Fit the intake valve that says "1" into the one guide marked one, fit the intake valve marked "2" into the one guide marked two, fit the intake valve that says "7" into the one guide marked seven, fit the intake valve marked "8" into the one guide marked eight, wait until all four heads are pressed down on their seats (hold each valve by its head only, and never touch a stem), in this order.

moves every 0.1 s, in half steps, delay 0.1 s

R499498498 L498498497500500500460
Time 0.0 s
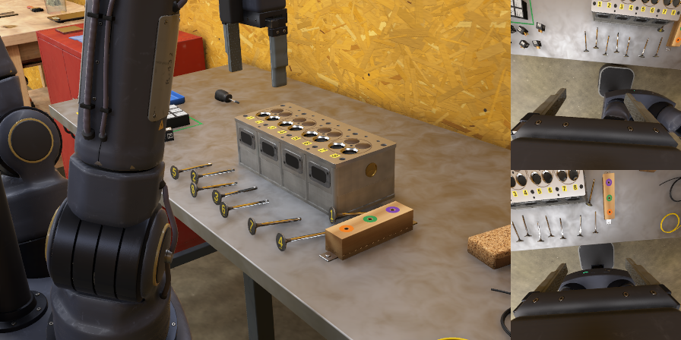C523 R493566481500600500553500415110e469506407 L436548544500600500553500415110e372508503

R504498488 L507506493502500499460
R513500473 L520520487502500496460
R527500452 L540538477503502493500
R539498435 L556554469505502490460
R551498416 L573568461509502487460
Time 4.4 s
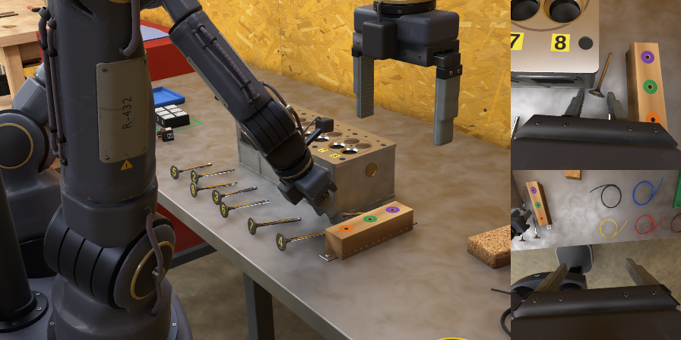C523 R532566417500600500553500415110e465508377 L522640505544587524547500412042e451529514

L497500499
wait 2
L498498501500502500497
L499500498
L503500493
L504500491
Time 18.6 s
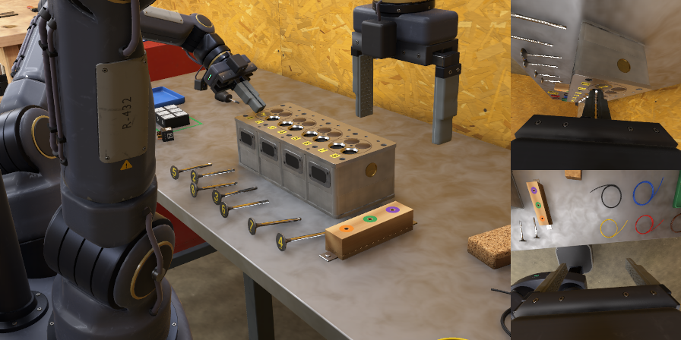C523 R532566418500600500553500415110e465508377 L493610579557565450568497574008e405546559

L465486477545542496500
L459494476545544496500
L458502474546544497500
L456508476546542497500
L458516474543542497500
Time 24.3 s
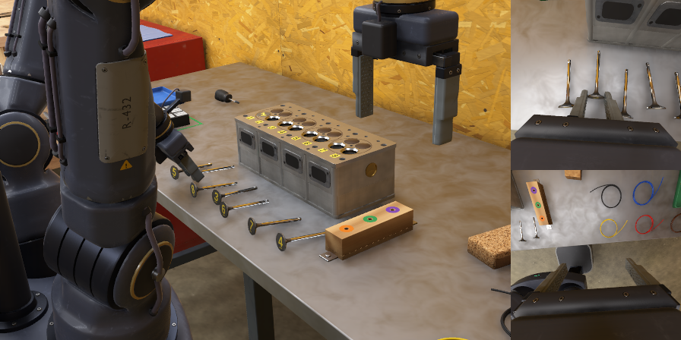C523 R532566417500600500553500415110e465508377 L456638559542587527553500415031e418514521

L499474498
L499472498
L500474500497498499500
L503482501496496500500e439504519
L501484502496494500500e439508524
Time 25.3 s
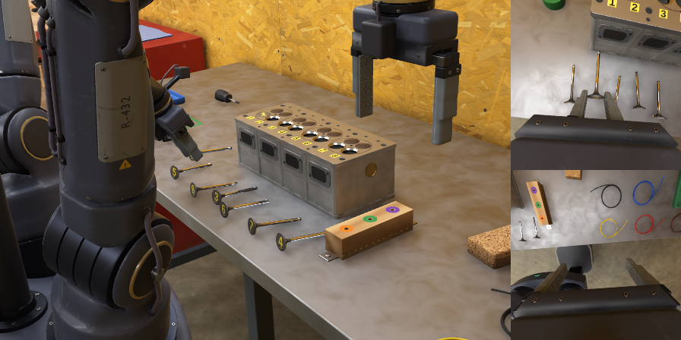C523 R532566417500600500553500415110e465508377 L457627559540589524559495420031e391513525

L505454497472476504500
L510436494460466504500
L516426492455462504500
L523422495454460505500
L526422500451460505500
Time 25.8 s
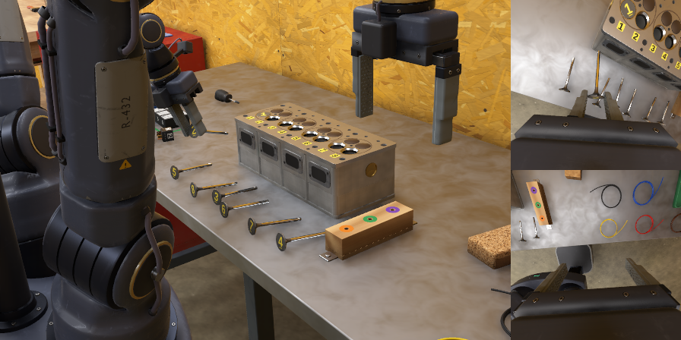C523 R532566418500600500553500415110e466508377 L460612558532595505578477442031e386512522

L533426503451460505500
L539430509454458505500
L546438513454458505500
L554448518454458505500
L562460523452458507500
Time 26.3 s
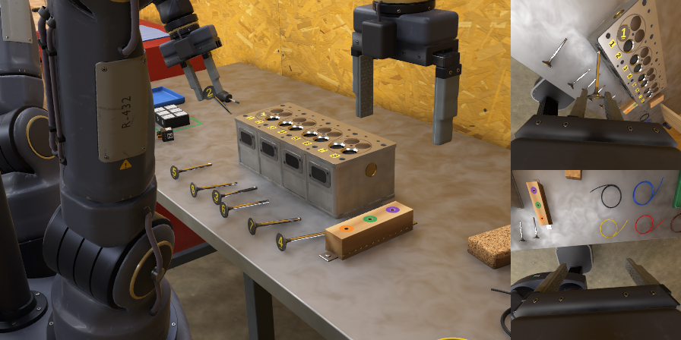C523 R532566418500600500553500415110e465508377 L470594560531592476593466488031e391515529

L568468526452458507500
L568478528454460505500
L569486530454458505500
L566492529454458505500
L560498528455460504500
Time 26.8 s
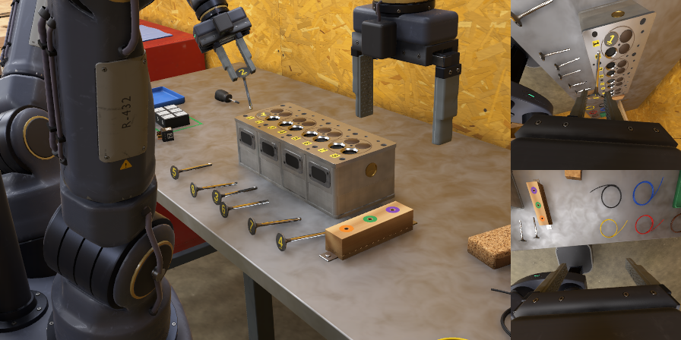C523 R532566418500600500553500415110e465508377 L488588568539579452591478536031e405527544

L554502525457460503500
L545506523462464503500
L531504516472474504500
L517502508482484502500
L508500502491492501500
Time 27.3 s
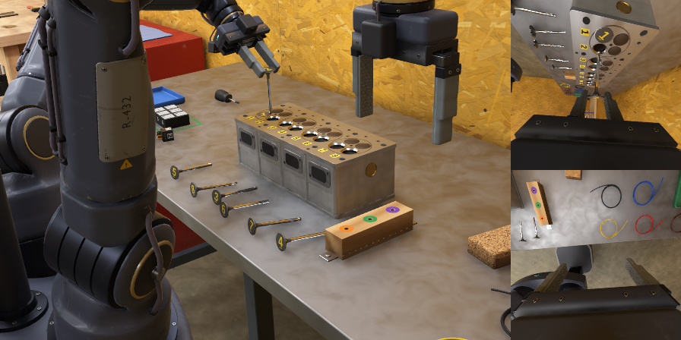C523 R532566418500600500553500415110e465508377 L500589574552563442576498565031e414539553

L502500499497496499500
hold
L499498498
hold
hold
hold
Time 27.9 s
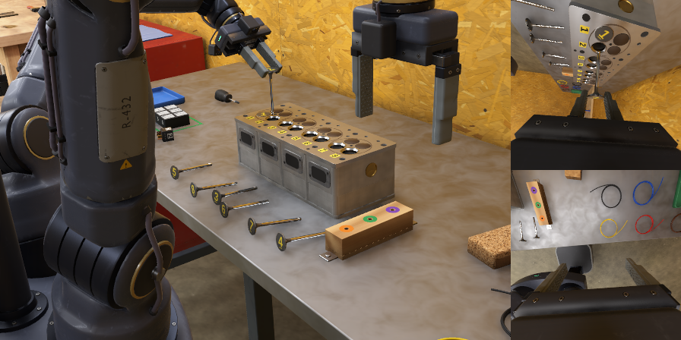C523 R532566418500600500553500415110e465508377 L501589574553561441574500567031e414540554

L496514498e495510508
L496528498
L496536498
L499534498
L499528498
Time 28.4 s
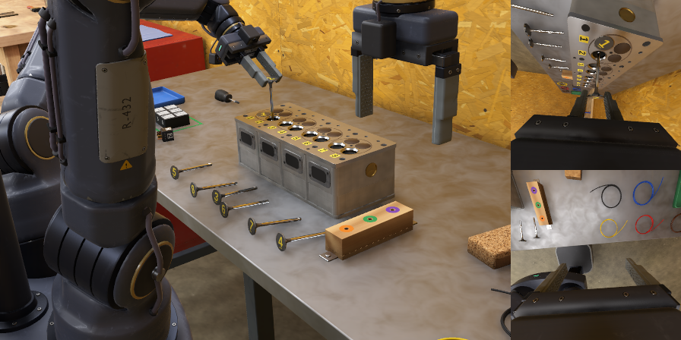C523 R532566418500600500553500415110e465508377 L500595574553561441574500567031e413542555

L499518498
hold
hold
L499498498
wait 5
L498500497
L498504497
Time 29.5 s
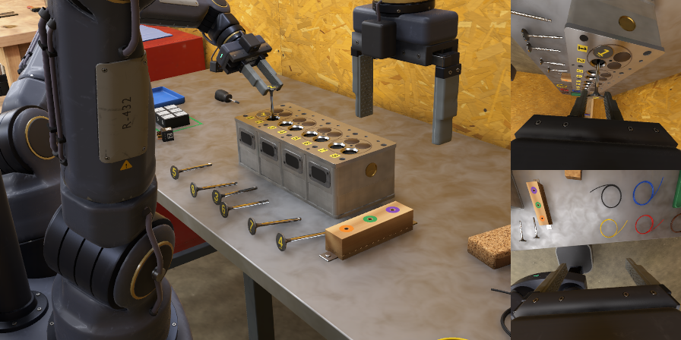C523 R532566418500600500553500415110e465508377 L500599574553561441574500567031e414544556

L499506498
L497508499
L497510499
L499510498
L498510497
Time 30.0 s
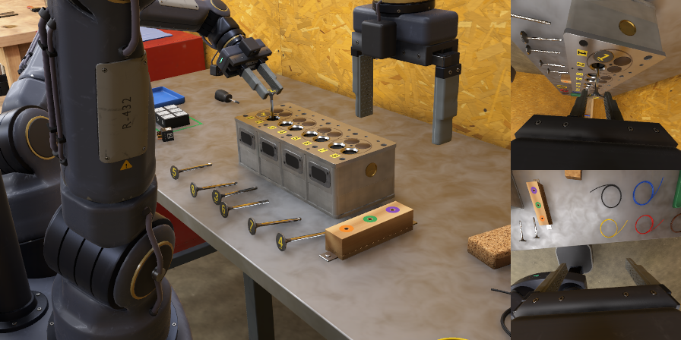C523 R532566418500600500553500415110e465508377 L500601574553561442574500567031e414544556

L498510497
L498510497
L499508498
L499504498
hold
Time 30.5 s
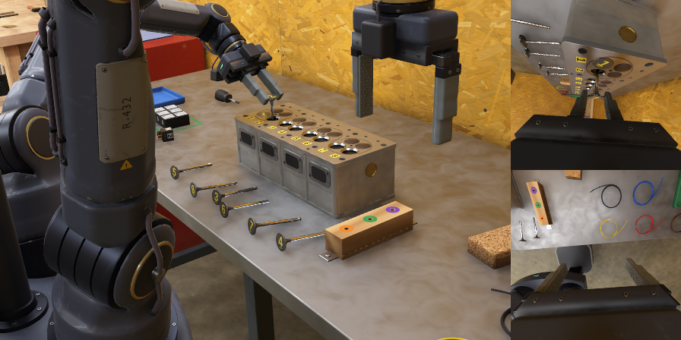C523 R532566418500600500553500415110e465508377 L500604574553561442574499567031e414545557

hold
L498514497
L498530497
L499536498
L499534498500500500514
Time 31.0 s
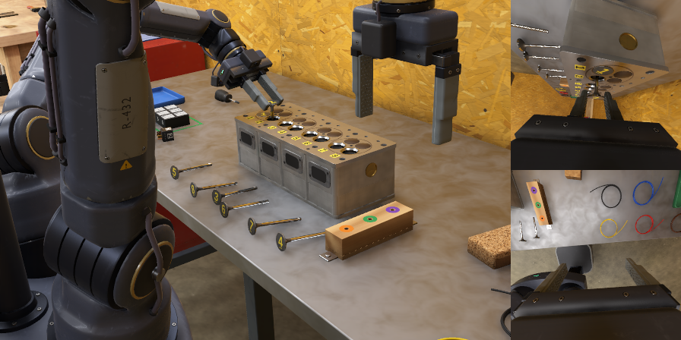C523 R532566418500600500553500415110e465508377 L500608574554561442574499567031e414546558

L498518497501500502507
hold
L499498498
hold
hold
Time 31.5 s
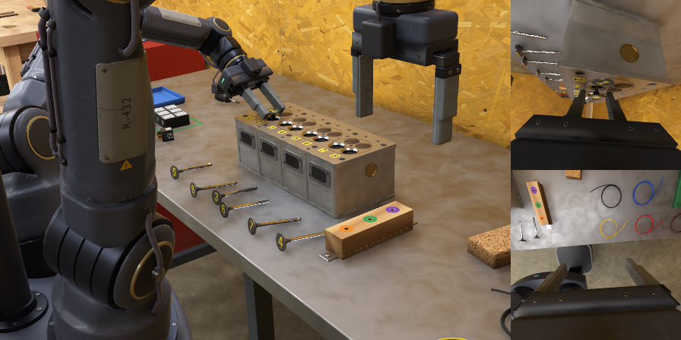C523 R532566418500600500553500415110e465508377 L500612574553562442574500567038e414548558

L499496498
L499486498
L499474498
L498472497
L499478498
L499488498
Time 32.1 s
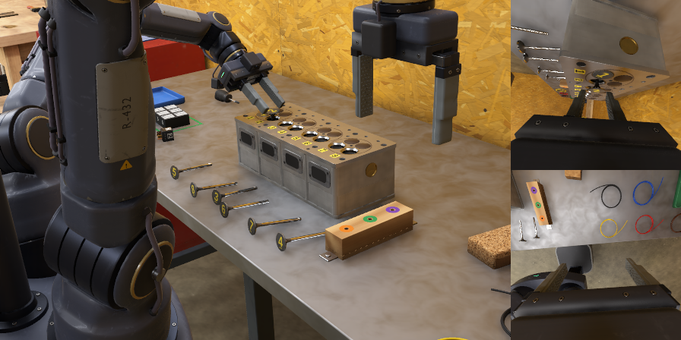C523 R532566418500600500553500415110e465508377 L500608574553562442574500567038e414547558

hold
hold
L499498498499500498469
hold
L499498498500500500500
hold
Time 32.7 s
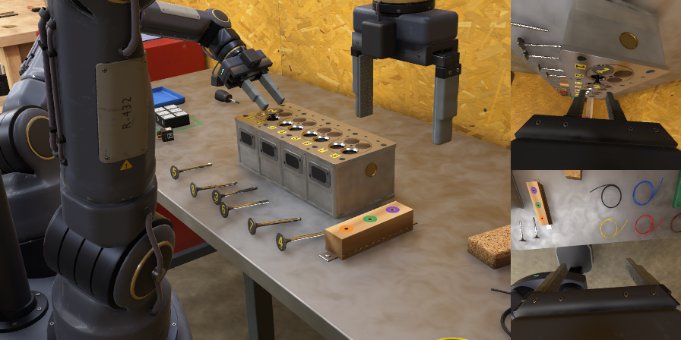C523 R532566418500600500553500415110e465508377 L500607574553561442574500567038e414546557

hold
hold
hold
hold
L497504499
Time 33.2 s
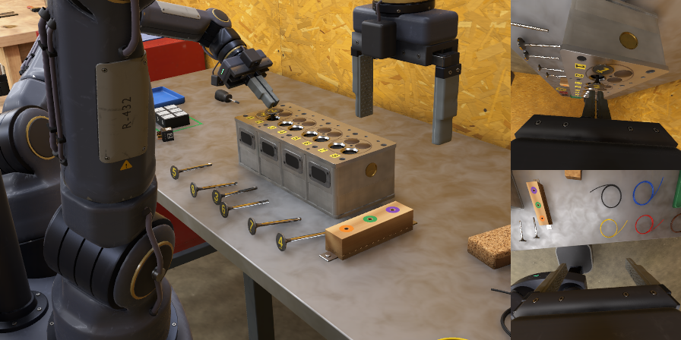C523 R532566418500600500553500415110e465508377 L500607574553561442574500567003e414546557

L497516499
L499526498
L499526498
L499526498
L499522498
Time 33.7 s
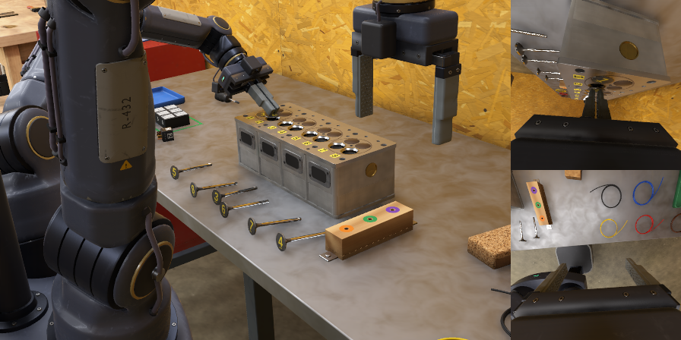C523 R532566418500600500553500415110e465508377 L500611574554561442574499567003e414548558

L498518497
hold
hold
hold
L497500492
L494492483504502502539
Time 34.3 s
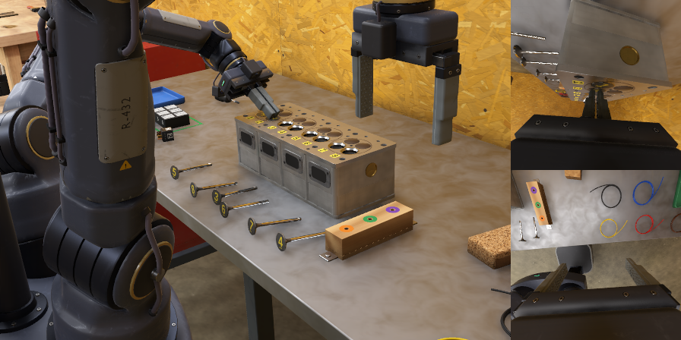C523 R532566417500600500553500415110e465508377 L500613573554561441574499567003e415549559

L494480471512510500500
L492470460521520496500
L489470448531530492500
L486478440541538491500
L483488432547544492500
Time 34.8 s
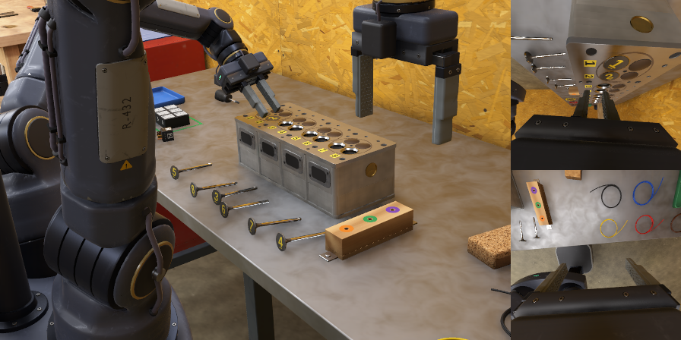C523 R532566418500600500553500415110e465508377 L498608564547569445584486553030e412541554

L482500426549546491500
L482510422547544492500
L481516417547544492500
L482522415549544491500e483460459
L481526413547544489500
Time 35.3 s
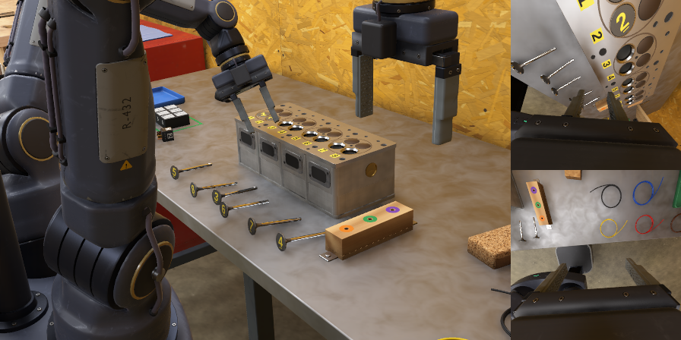C523 R532566417500600500553500415110e465508377 L494610544534586463594465506042e409526542

L480532411547546489500
L482532412547546492500
L483534414547544492500
L484534418549544491500
L484534422547544492500
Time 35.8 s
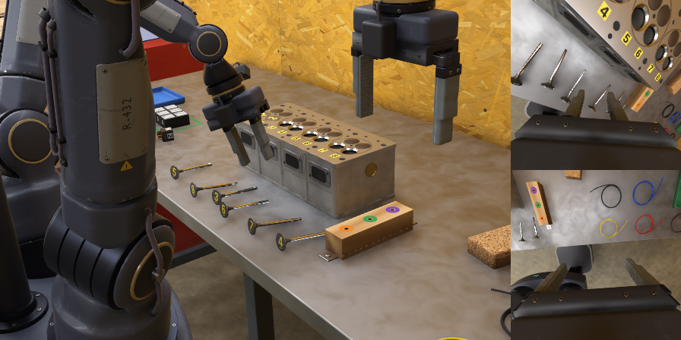C523 R532566417500600500553500415110e465508377 L490619522532594489582466454042e408517531

L486534426549544491500
L490530435546544490500
L493524443544542491500
L492520453542538492500e549486424
L494516461535532492500
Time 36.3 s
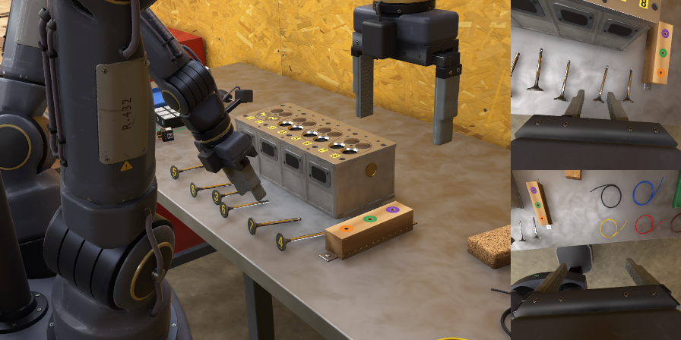C523 R532566417500600500553500415110e465508377 L487627505540591514554489417042e418511514

L497508476522522493500
L499504487514514496500
L500500496
L499500498502502499500
hold
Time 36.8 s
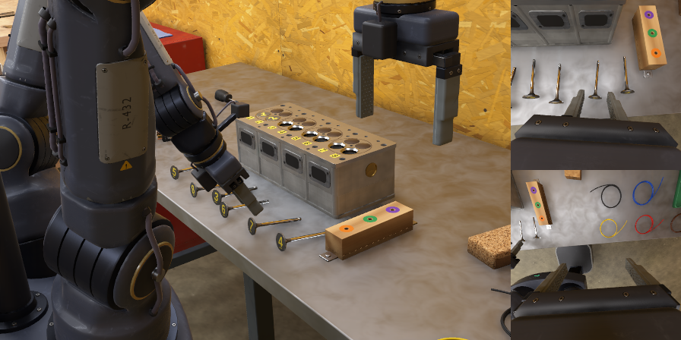C523 R532566417500600500553500415110e465508377 L487629500546586521541500409042e425510505

hold
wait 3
L497500502
hold
hold
hold
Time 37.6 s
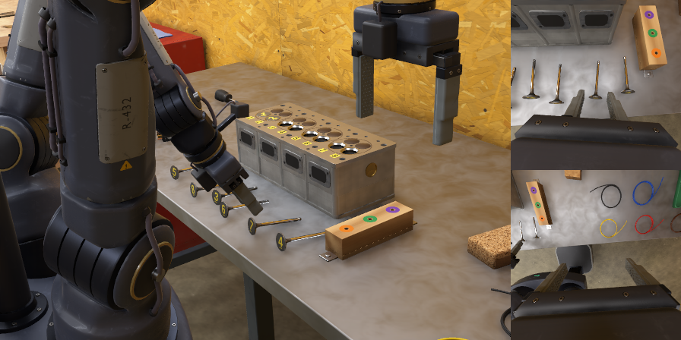C523 R532566417500600500553500415110e465508377 L487629501546586521541500409042e425510505

L497512499500502500500
L497526499
L497538499501502502500
L497538499501502502500
L498534501
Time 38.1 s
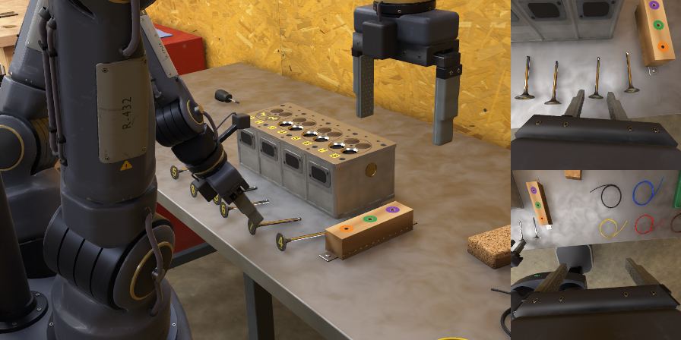C523 R532566417500600500553500415110e465508377 L486635501546587520540501408042e430513506

L497528499
L498520501
L497510499
hold
L497500499
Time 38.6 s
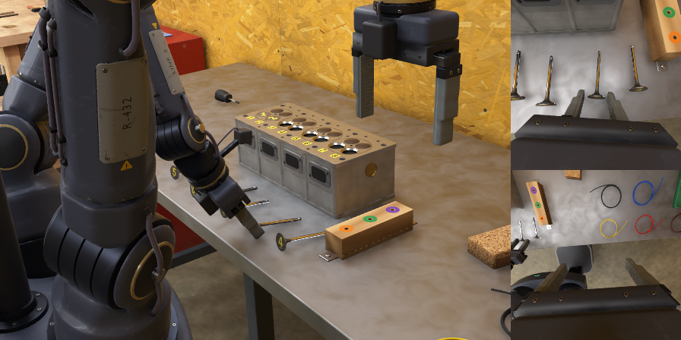C523 R532566417500600500553500415110e465508377 L486641501546587520539501408042e437518509

L498500501
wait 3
L497498499500500500460
L497498499500500500460
L497500499500500500460
hold
L498498501500500500465
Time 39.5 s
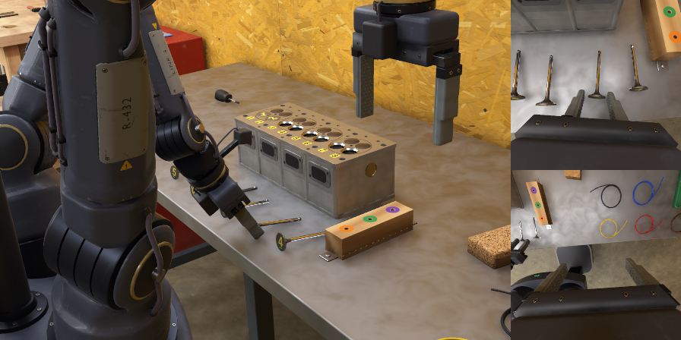C523 R532566417500600500553500415110e465508377 L486641501546587520539501408035e438518509

L498498501
hold
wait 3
L500490500
L501478502e477484486
L503462505500502500500e462472477
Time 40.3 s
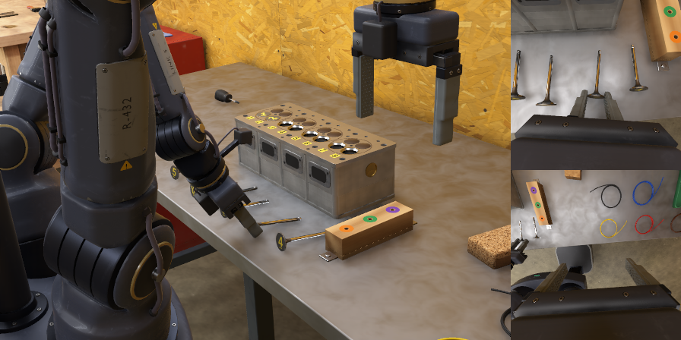C523 R532566417500600500553500415110e465508377 L486640501545587520539501408031e437517509

L506454506502504503500e453468470
L509450506505510508500
L509452506509514514500
L507452507509518518500
L507448507513524525500
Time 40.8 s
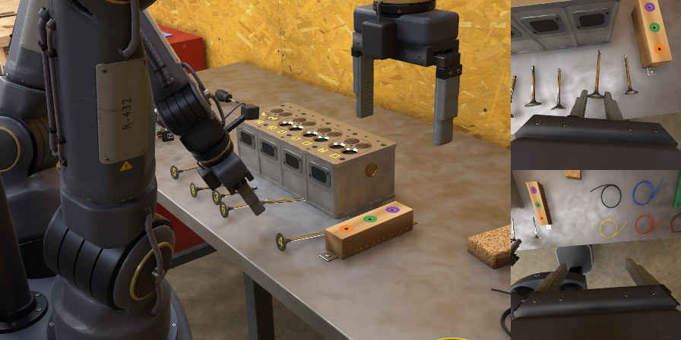C523 R532566417500600500553500415110e465508377 L489629502542588520534506406031e425510503

L506444510515528528500
L510438512516532533500
L514430515519536538500
L521424518521540541500
L526420522521542541500
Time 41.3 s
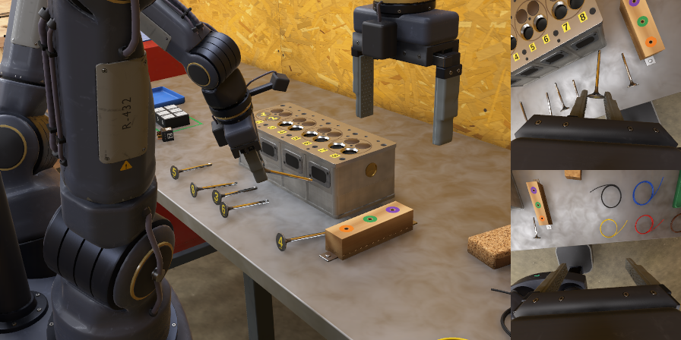C523 R532566417500600500553500415110e465508377 L492614506523594525505524403031e419510510

L529426527521540541500
L534434531521540541500
L540440534523540540500
L545450538523540540500
L552460541523542540500
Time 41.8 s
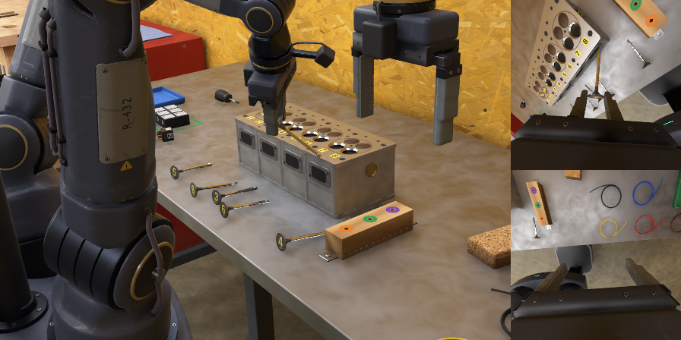C523 R532566417500600500553500415110e465508377 L501595512499593538459534415031e430514510

L555470543523542540500
L555480543525540539500
L554488541525540539500
L553494540523540540500
L550498537523542540500
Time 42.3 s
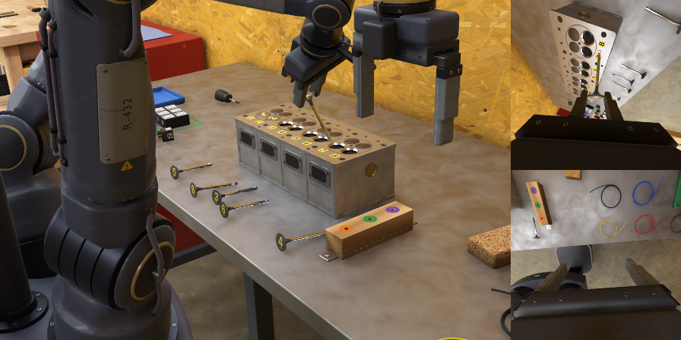C523 R532566417500600500553500415110e465508377 L515588523485580558421526444031e449524504

L544502532521540537500
L535504525517534532500
L526504519513524525500
L515502512510516515500
L506500506505510508500
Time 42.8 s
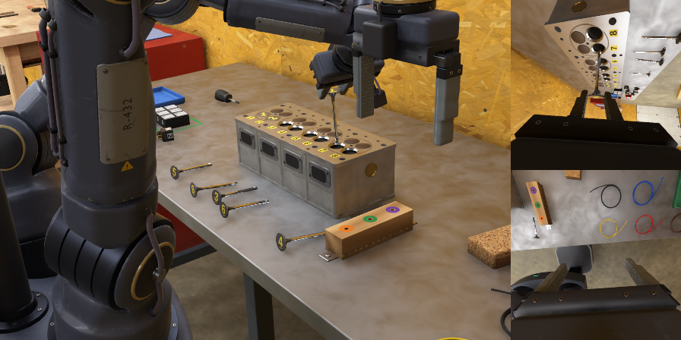C523 R532566417500600500553500415110e465508377 L526589530483564575403504474031e461535499

hold
hold
hold
L497514502
L498530504
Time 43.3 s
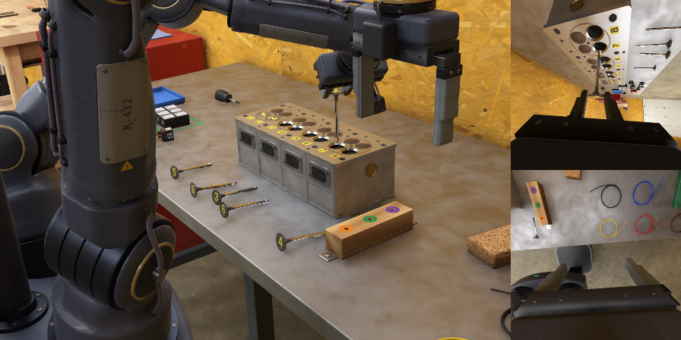C523 R532566417500600500553500415110e465508377 L527589531484561578402501479031e461535498

L498538504
L498536501
L497528499
L497518499
hold
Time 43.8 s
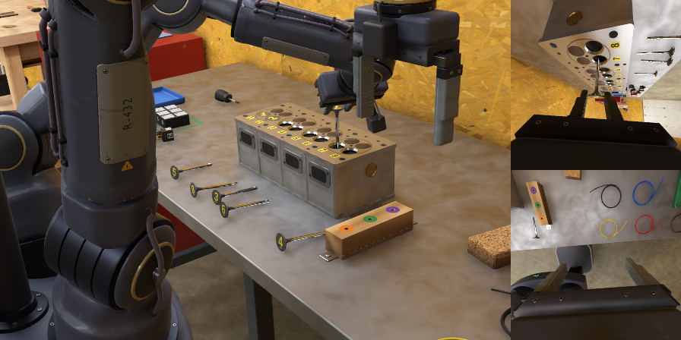C523 R532566417500600500553500415110e465508377 L528597531484561578402501479031e463538499

L496502500
hold
hold
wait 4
L498500501
L498502501
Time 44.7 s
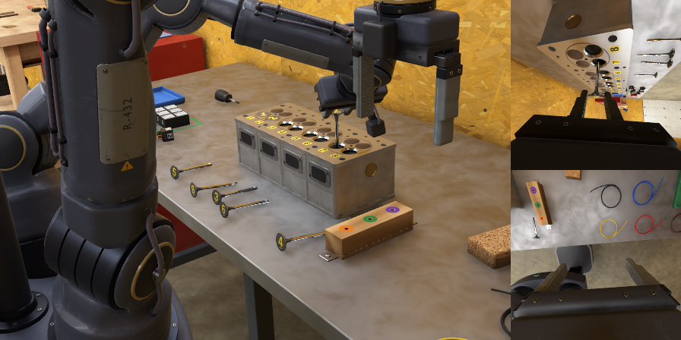C523 R532566417500600500553500415110e465508377 L528599531484561577402501479031e463538499

L498506501
L498508501e504508510
L498510501e504508510
L496510500
L496512500
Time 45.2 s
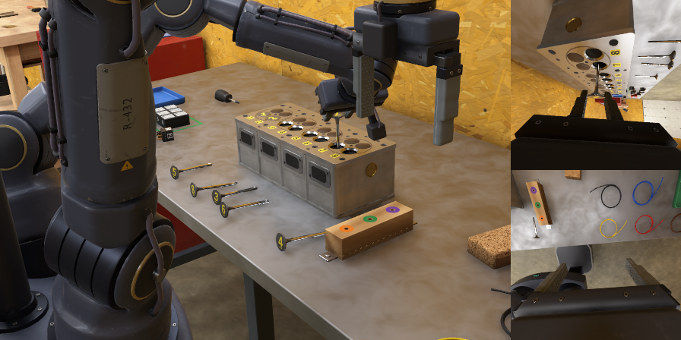C523 R532566417500600500553500415110e465508377 L528600531484561578402501479031e464539500

L498498501500500500500
hold
hold
L496498500
hold
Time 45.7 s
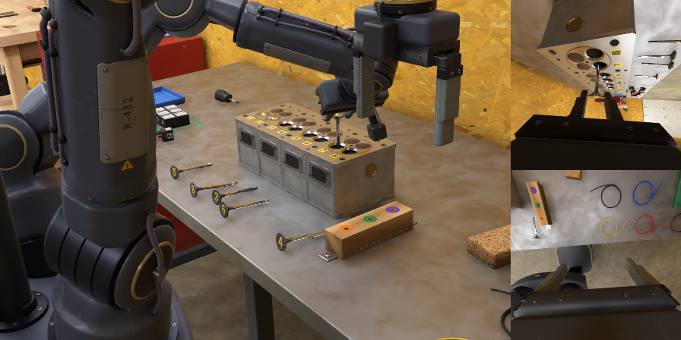C523 R532566417499600500553500415110e465508377 L528600531484561578402502479031e464539500

hold
hold
L493500500
L489502497
L492502495
L498502497
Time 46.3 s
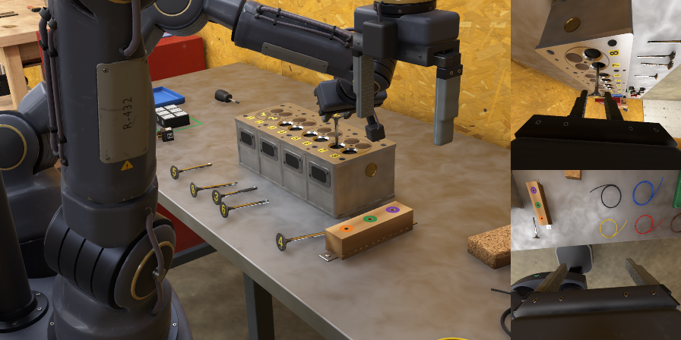C523 R532566417500600500553500415110e465508377 L527600531484561578402502479031e464539500

L501502497
L503500501
L501498502
L500500504499500498500
L497500507
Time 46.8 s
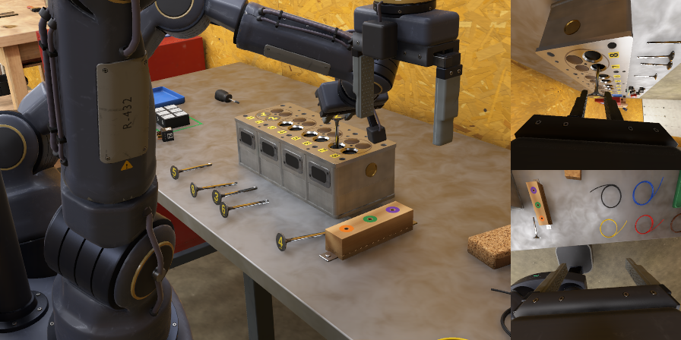C523 R532566417500600500553500415110e465508377 L528601531483561578402501478031e464540499

L495500508
L493500504
L494502502
L493502497
hold
